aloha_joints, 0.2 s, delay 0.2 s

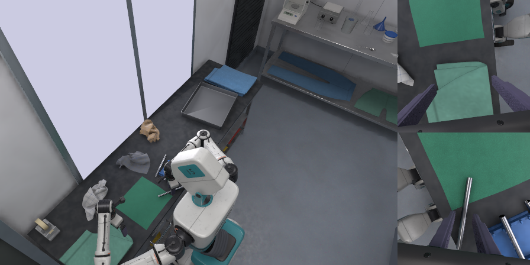R joints 80 32 -85 122 82 -94 29, 338 -87 31, 0 0 -100, 87 -49 0, 40. L joints 85 65 -63 114 97 -111 -37, 393 310 168, 0 0 -100, -100 -5 0, 128. Torso joints 255. Base. Camera -202 532 1639, 33 -53 -78, -81 -58 6
[1.484, 1.126, -1.101, 1.992, 1.702, -1.937, -0.644, 1.00, 1.390, 0.553, -1.489, 2.138, 1.438, -1.640, 0.514, 0.31, 0.255, 0.000, 0.000, 0.000]

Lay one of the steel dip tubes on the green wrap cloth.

[1.484, 1.126, -1.102, 1.992, 1.701, -1.937, -0.644, 1.00, 1.362, 0.554, -1.512, 2.133, 1.397, -1.618, 0.508, 0.31, 0.255, 0.000, 0.000, 0.000]
